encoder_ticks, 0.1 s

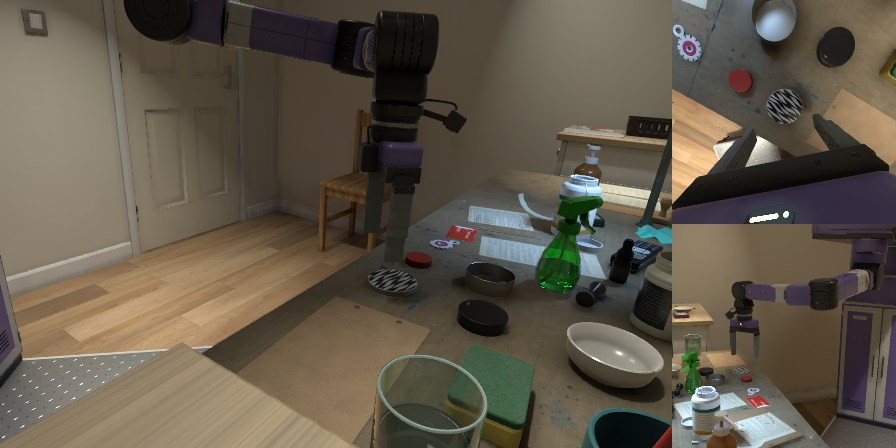R joints 4 83 92 96 97 89 79, 658 -404 75, -1 0 -100, 0 -100 0, 96. Torso joints 327. Camera 472 -941 292, 20 92 -33, 98 -19 6
2096,2991,3093,3144,3150,3062,2950,96,327

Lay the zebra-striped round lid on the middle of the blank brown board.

2097,2980,3105,3112,3165,3045,2978,96,327
